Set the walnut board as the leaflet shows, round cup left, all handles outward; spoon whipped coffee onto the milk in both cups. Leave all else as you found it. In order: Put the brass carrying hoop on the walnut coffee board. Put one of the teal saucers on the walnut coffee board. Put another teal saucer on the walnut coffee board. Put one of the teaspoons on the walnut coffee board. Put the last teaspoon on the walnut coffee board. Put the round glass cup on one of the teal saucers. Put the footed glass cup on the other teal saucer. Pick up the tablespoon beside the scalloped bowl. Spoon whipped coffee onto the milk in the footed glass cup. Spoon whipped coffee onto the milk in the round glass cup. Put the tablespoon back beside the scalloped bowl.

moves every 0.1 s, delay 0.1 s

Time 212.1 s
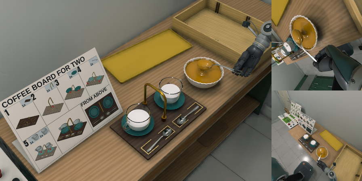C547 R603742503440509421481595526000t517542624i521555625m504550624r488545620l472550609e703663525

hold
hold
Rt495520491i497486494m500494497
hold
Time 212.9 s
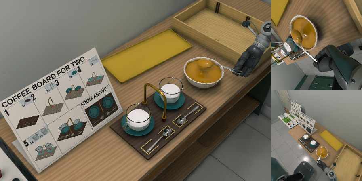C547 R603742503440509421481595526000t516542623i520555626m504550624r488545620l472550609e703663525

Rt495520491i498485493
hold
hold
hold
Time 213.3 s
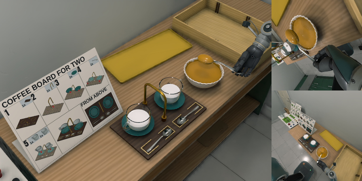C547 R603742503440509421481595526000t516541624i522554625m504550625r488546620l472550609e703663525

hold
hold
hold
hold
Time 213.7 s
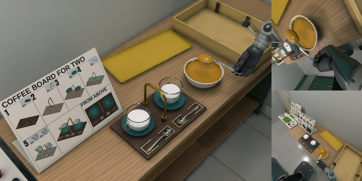C547 R603742503440509421481595526000t516541624i522554625m504550625r488546620l472550609e703663525

hold
hold
hold
hold
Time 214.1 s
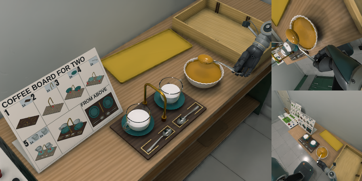C547 R603742503440509421481595526000t516541624i522554625m504551625r488546620l472550609e703663525

hold
hold
hold
hold
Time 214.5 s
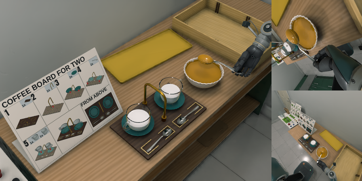C547 R603742503440509421481595526000t516541624i522554625m504551625r488546620l472550609e703663525

hold
hold
hold
hold
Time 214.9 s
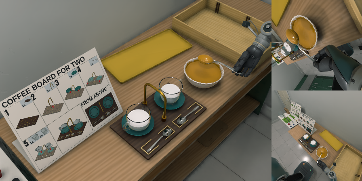C547 R603742503440509421481595526000t516541624i522554625m504550625r488546620l472550609e703663525

hold
hold
hold
Rt494520491m501493496
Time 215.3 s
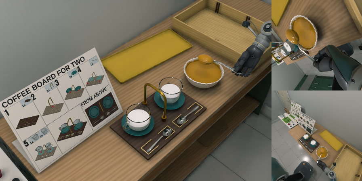C547 R603742503440509421481595526000t516541624i522554625m504551625r488546620l472550609e703663525

hold
hold
hold
hold
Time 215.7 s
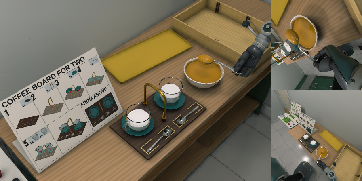C547 R603742503440509421481595526000t516541624i522554625m504550625r488546620l472550609e703663525

hold
hold
hold
hold
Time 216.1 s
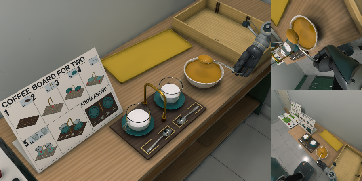C547 R603742503440509421481595526000t516541624i522554625m504550625r488546620l472550609e703663525

hold
hold
hold
hold
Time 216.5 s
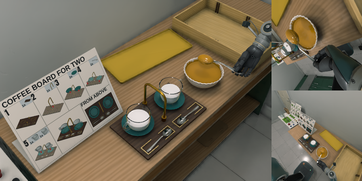C547 R603742503440509421481595526000t516541624i522554625m504550625r488546620l472550609e703663525

hold
hold
hold
hold
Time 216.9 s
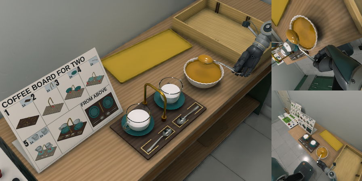C547 R603742503440509421481595526000t516541624i522554625m504550625r488546620l472550609e703663525

hold
hold
hold
hold
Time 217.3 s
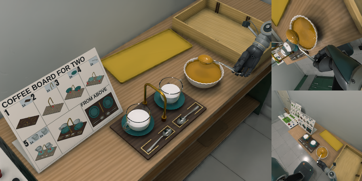C547 R603742503440509421481595526000t516541624i522554625m504550625r488546620l472550609e703663525

hold
hold
hold
hold
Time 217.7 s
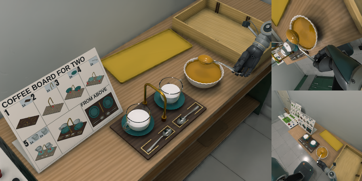C547 R603742503440509421481595526000t516541624i522554625m504550625r488546620l472550609e703663525

hold
hold
hold
hold
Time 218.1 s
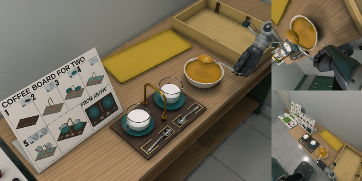C547 R603742503440509421481595526000t516541624i522554625m504550625r488546620l472550609e703663525

R499494497501496500500
R496488495501493500500
R485484487501494500500
R473484476500496500500
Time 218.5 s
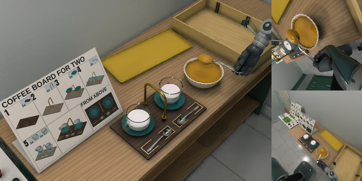C547 R603740502443510418480595525000t516541624i522554625m504550625r488546620l472550609e702663525

R465483470e478501515
R463483468e472502515
R463482468t494519491i498485493
R464484467500500499500
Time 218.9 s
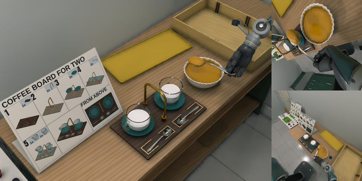C547 R590733492446510416479595524000t516541624i522554625m504550625r488546620l472550609e693664530

R464486467500501498500
R463491466499501498500e450496516
R462498466498501497500
R464504468498500495500
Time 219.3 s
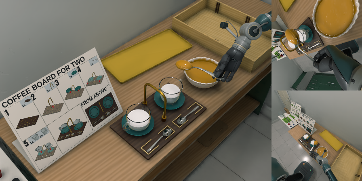C547 R575727479446510416481595524000t516541624i523554625m504550624r488546620l472550609e676664537

R474501478495500490500
R484494490492500486500
R492488499491501484500
R494486501490500484500
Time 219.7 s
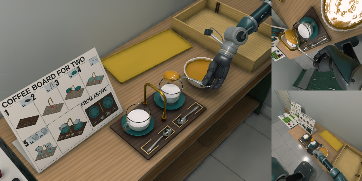C547 R563727470448511415494598516000t516541624i523554625m504550624r488546620l472550609e657663540

R494485502490500484500
R493485502490499484500
R492486503490500484500
R491488503490500483500
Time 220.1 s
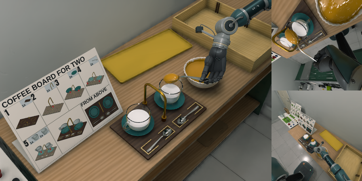C547 R560722472450511414517598502000t516541624i523554625m504550624r488546620l472550609e652662540

R490489504490500483500e481496499
R489489505490500484500
R488490506491500484500
R488490505491500484500t495519492i497485493r500498499
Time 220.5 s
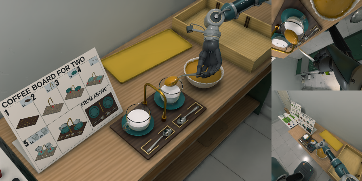C547 R556717474452510413541591488000t516541624i523554625m504550624r488546620l472550609e644661540

R488491505490500484500
R488492506490500483500
R487492507490500483500
R485492507490500484500
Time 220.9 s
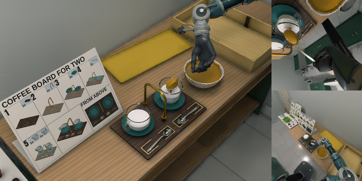C547 R551714477454509412561576476000t516540624i523553625m504550624r488545620l472550609e635662538

R485492507490500484500
R485493507491500483500
R485494507491500483500
R485495507490500484500e470507487
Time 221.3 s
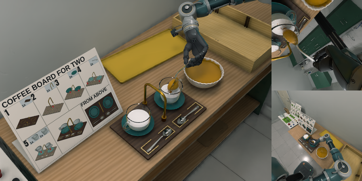C547 R545710481456507411577555466000t516540624i523553625m504550624r488545620l472550609e625664535

R484496508490500484500e470508485
R484497508491500484500e471512484
R485499507492500485500
R488498506493500488500
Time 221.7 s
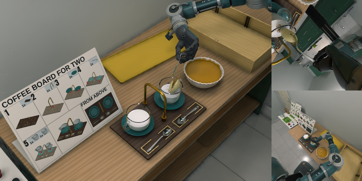C547 R539709485457505410587530460000t516540624i523553625m504550624r488545620l472550609e613668529

R491497504494500491500
R494498501496500494500
R497499500498500497500
hold
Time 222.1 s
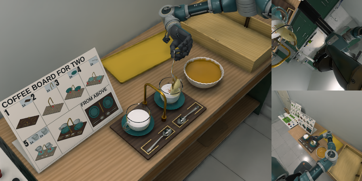C547 R535708487458503409590515459000t515540624i523552624m504550624r488546621l472550609e606672524

hold
hold
hold
hold
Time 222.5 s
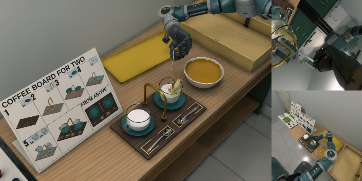C547 R534708487458503409590513458000t515540624i523552624m504550624r488546621l472550609e606672524

hold
hold
R501499498500500499500
hold
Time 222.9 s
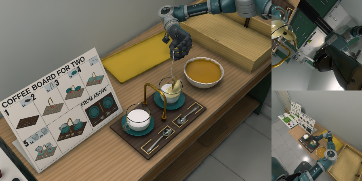C547 R534708487458503409590513458000t515540624i523552624m504550624r488546621l472550609e606672524

Rt495521491r501497498
hold
hold
hold
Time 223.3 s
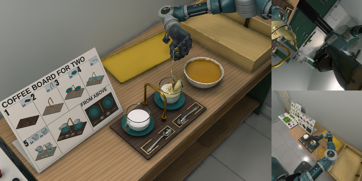C547 R534708487458503409590512458000t515540624i523552624m504550624r488546620l472550609e606672524

hold
hold
hold
hold
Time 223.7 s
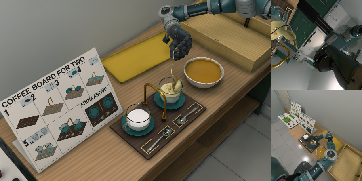C547 R534708487458503409590512458000t515540624i523552624m504550624r488546620l472550609e606672524

hold
hold
Rt496521491r501496498
hold
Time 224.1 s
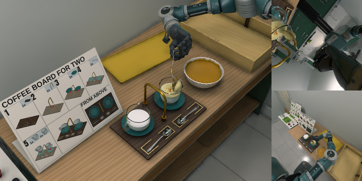C547 R534708487458503409590512458000t515540624i523552624m504550624r488546620l472550609e606672524

hold
hold
hold
hold
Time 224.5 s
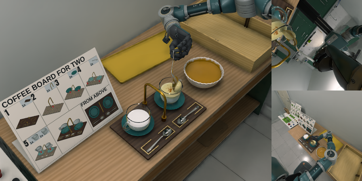C547 R534708487458503409590512458000t515540624i523552624m504550624r488545620l472550609e606672524

hold
hold
hold
hold
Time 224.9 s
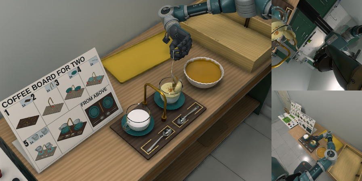C547 R534708487458503409590512458000t515540624i523552624m504550624r488545620l472550609e606672524

hold
hold
hold
hold
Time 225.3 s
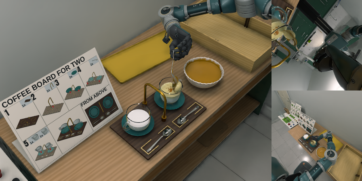C547 R534708487458503409590512458000t515540624i523552624m504550624r488545620l472550609e606672524

hold
R500499498501500503500
R501498498503500505500
R501497498504500507500
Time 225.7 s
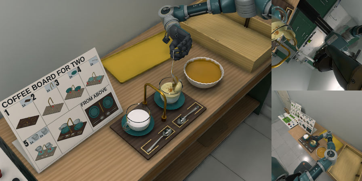C547 R534708487458503409590513459000t515540624i523552624m504550624r488545620l472550609e606672524

R501497498504500508500
R501497498503500507500
R501492498503500504500
R501465499502500502500
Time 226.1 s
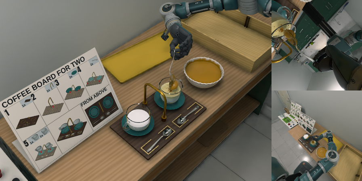C547 R534707487458503409588525460000t515540624i523552624m504550624r488545620l472550609e608670526

R501445499e506469507
R501483498
R501534497
R499515498
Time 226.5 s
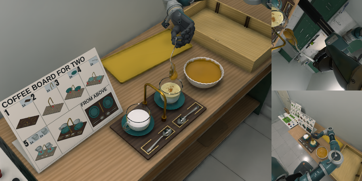C547 R535694487457504410587527460000t515540624i523552624m504550624r488545620l472550609e611662528

R499467499
R501485498e501491501
R503539497e492520493
R500548498e491527491
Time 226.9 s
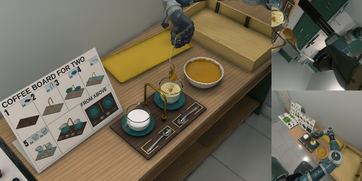C547 R534694487457504410587527460000t515540624i523552624m504550624r488545620l472550609e611662528

R499522499e495513495
hold
Ri497487494m501493496r501495497
hold
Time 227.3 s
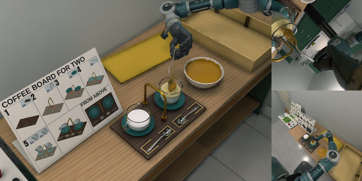C547 R534707487458503409588527460000t515540624i523552624m504550624r488545620l472550609e608669526

hold
Rt497521491i500488495m500494497r501498499
hold
hold
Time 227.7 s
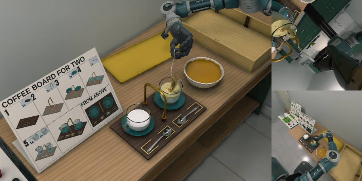C547 R535707487458504410588527460000t515540624i520553625m505550624r488543619l472550609e609669526

hold
Ri498487494r500498499
hold
hold
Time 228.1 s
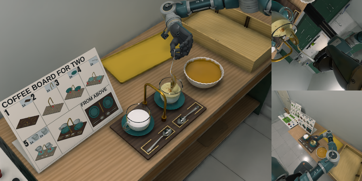C547 R535707487458504409588527460000t515540624i521553625m504550624r489544620l472550609e609669526

Ri501488495m501493496
hold
hold
Rm499494497
